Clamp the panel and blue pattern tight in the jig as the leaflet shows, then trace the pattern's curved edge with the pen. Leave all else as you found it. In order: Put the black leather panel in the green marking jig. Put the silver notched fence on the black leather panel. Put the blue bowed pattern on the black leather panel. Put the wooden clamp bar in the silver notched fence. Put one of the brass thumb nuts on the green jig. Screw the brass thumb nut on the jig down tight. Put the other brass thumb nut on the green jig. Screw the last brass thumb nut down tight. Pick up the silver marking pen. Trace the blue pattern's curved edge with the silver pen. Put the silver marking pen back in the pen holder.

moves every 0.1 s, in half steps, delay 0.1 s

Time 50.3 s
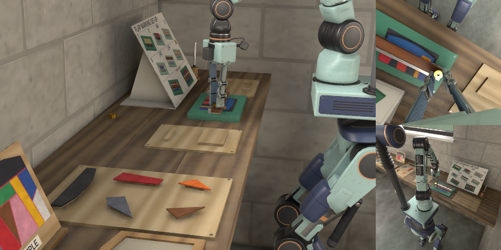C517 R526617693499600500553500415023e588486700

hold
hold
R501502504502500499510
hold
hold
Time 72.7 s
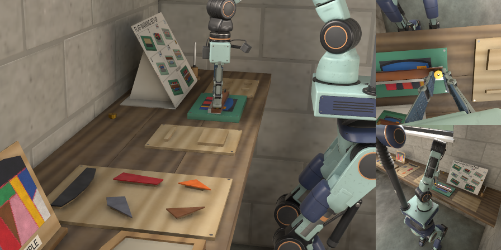C517 R526618693500600500480500402023e582489727

R498500501499608498500
R498500501500608500500
R498500501500610500500
R500500503500610500500
R500500503500612500500
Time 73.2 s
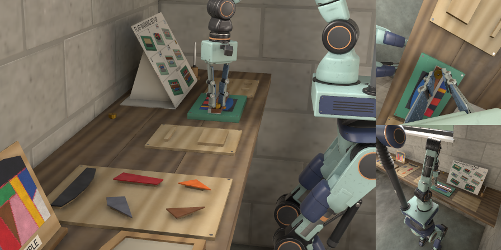C517 R526618693500600500409500458023e584487721

R500500503502608499500
R500500503500608497500
R500500503499610498500
R500500503500608500500
R500500503502608499500
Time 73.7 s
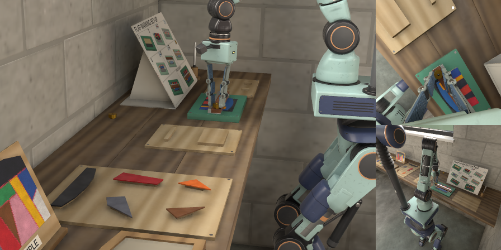C517 R526618693500600499418500557023e585486715

R500500503500610497500
R500500503499610498500
R501500502500610500500
R501500502500610500500
R501500502500610500500
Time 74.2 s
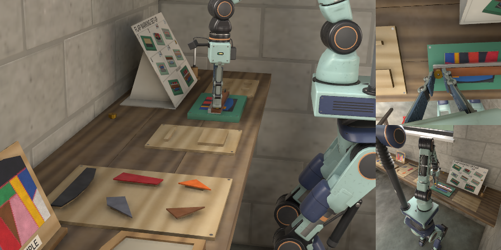C517 R526618693500600500507500600023e586486710

R501500502499610498500
R501500502499610498500
R501500502500608500500
R501500502500610500500
R501500502500612500500
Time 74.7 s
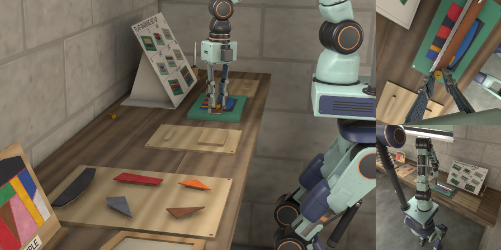C517 R526618693500600500594500534023e588486704

R501500502500608500500
R500500503500610500500
R500500503499610498500
R500500503499608498500
R498500501500610500500
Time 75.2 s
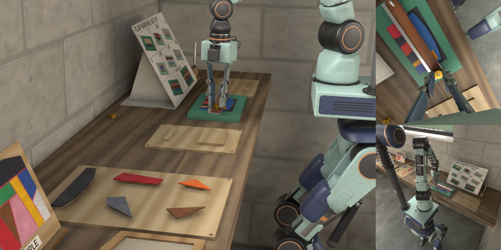C517 R526618693500600500584500446023e588486700

R498500501500612500500
R498500501500604500500
R497500503500564500500
R497500503501526502500
hold
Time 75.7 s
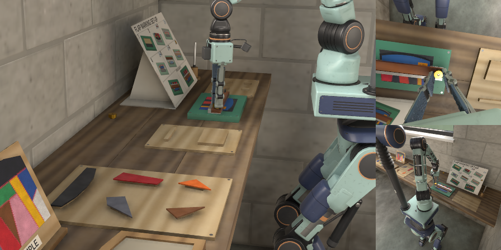C517 R526618693500600499519499402025e589486696

hold
R498500504502498499513
hold
hold
R500500500
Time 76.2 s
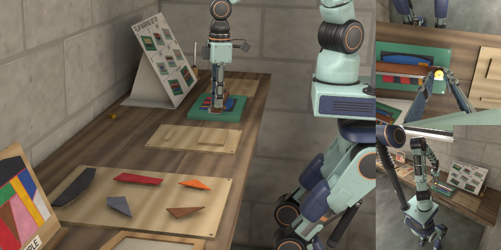C517 R526618694500600500518500402037e589486695

hold
hold
hold
R490484498500490500508
R475470497502476499500
R445476496503446497500
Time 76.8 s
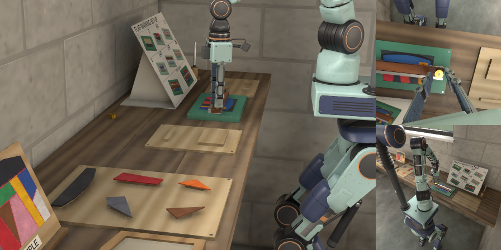C517 R525616693500600500522500402037e589486696

R418494494506416495500
R400500494506402495500
R398502492506398495500
R400500494507398497500
R398500492506398498500
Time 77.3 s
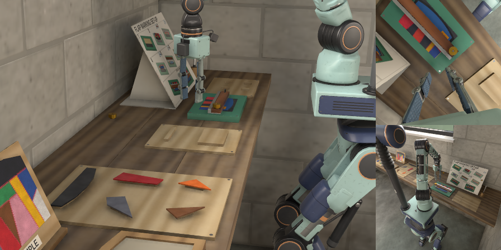C517 R501613692503600507588501452045e571497694

R397500493506398501500
R398500495507398502500
R398500492507400505500
R398500492506398508500
R396500492506396508500
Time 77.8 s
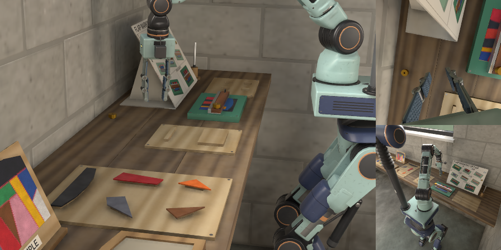C517 R473613690493599512590501544045e556510697

R396500492506396508500
R404502493505402509500
R418506494503412507500
R448520496502446506500
R476532496
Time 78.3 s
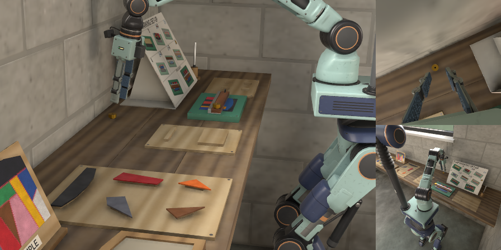C517 R448614689481598505522500598045e544524704

R495522497
hold
R500500500500500500500
hold
R500500500
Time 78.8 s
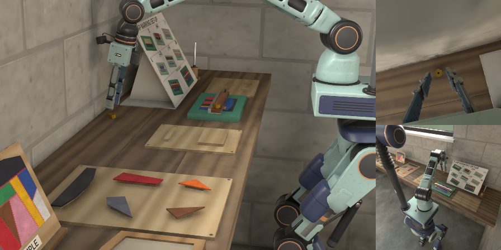C517 R446618688480598504519500598045e543526704

R500502500500502500494
R502516499500508500500
R500534497500514500500
R500540497500512500500
R499532498
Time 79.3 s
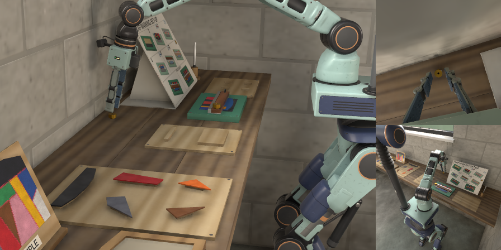C517 R446623688480598505525500597039e542528702

R500516500
hold
hold
R500500500500500500460
hold
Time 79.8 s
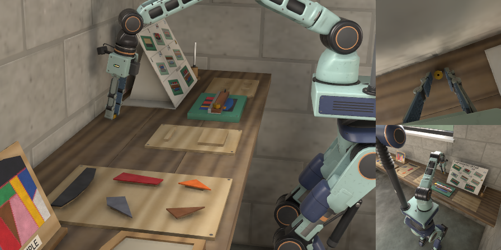C517 R446626688480598506526500596039e541529702

hold
hold
hold
hold
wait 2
R500474500
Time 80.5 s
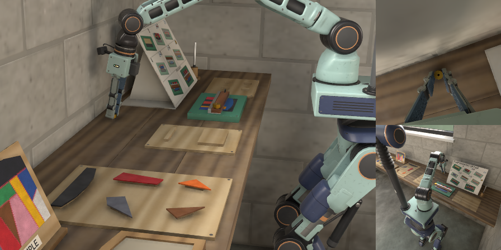C517 R446626688480598506526500596024e541529702

R503450500500496500500
R522434508500480500500
R542438520500458500500
R568458533500430500500
R591486542500410500500
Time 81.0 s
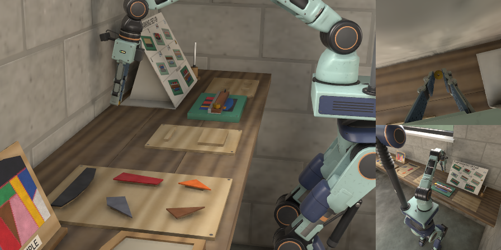C517 R451614690479598502511500599024e547518706

R600500545500400500500e557438603
R602498544500398497500
R602500546500398497500
R600500545500398497500
R600500545502398499500
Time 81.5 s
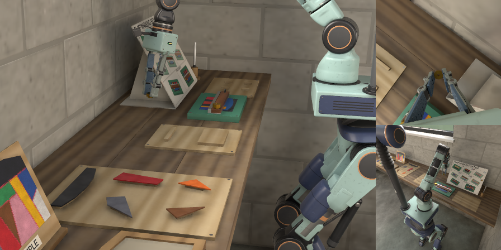C517 R478612702485598485427499569024e563502731

R603500548502396499500
R598500552499400498500
R595500557500398497500
R590502564500396497500
R586502569502396499500
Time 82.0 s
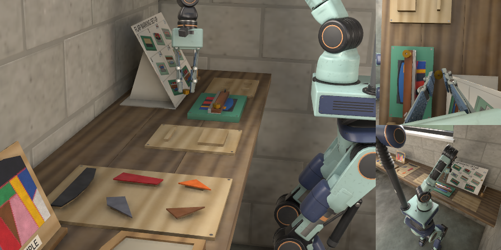C517 R505612715503598480402499479024e576499749

R584502576502396499500
R581500581502396499500e542506546
R572500580502400499500
R566500578502408499500
R549500558502430499500
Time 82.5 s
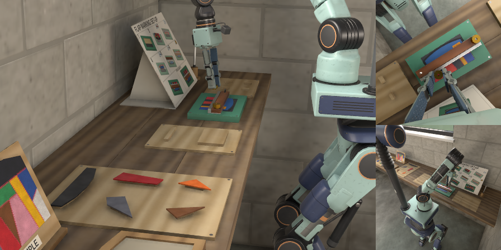C517 R529613737519598494470500404024e591500762

R533502538502454499500
R515502519502476499500
hold
hold
hold
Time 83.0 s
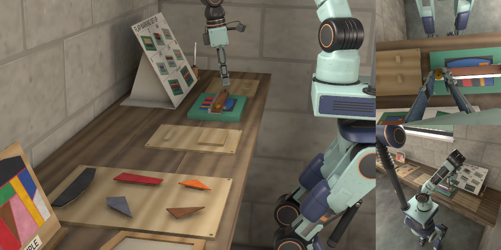C517 R535613745521598501500501400024e594499764

R500504500
R500508500
R499512498
R499514498
R500516500
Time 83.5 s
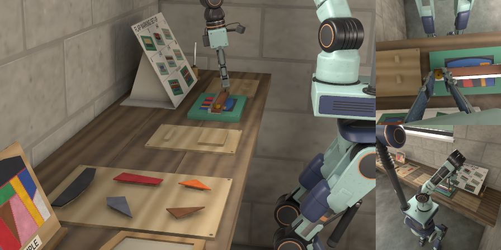C517 R535614745521598500500500400024e593500764

R500516500
R500510500
hold
R500502500
hold
R500502500500500500510
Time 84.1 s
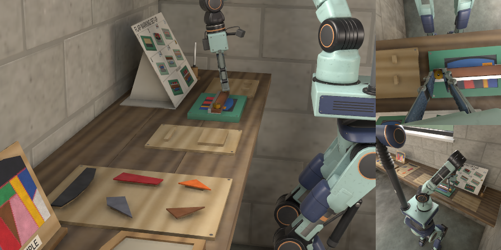C517 R535617744521598501500501400024e592501765

R500502500499500498509
hold
hold
hold
hold
R500500500501500514500
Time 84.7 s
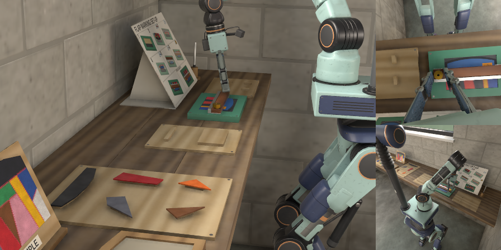C517 R535617744521598500500500400033e592501765

R503500500501500527500
R506498501500500528500
R502500499499500524500
R500500500498500514500
R500500500
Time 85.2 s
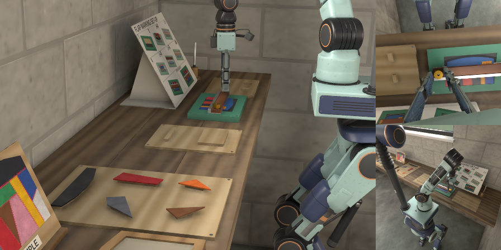C517 R536617744501600500500500400033e604494761

hold
R500500500500500500466
hold
hold
hold
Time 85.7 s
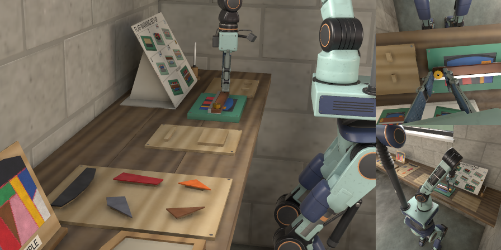C517 R536617744500600500500500400026e604494761

hold
hold
R500502500500546500500
R500502500499594498500
R500502500499608498500
